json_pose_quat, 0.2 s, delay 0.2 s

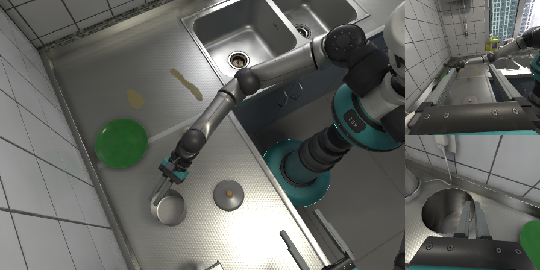R 678 -110 922, 78 31 -53, 37 -93 0, 10. L 399 149 1169, 1 -100 -7, -100 -1 -1, 80. Camera 612 78 1831, -17 -31 -93, -88 48 0
{"right": {"position": [0.678, -0.110, 0.922], "rotation": [0.092, -0.860, -0.165, -0.473], "gripper": 0.010}, "left": {"position": [0.399, 0.149, 1.169], "rotation": [0.479, 0.517, -0.517, 0.485], "gripper": 0.080}}

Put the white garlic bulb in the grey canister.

{"right": {"position": [0.617, -0.144, 0.922], "rotation": [0.094, -0.860, -0.167, -0.473], "gripper": 0.000}}
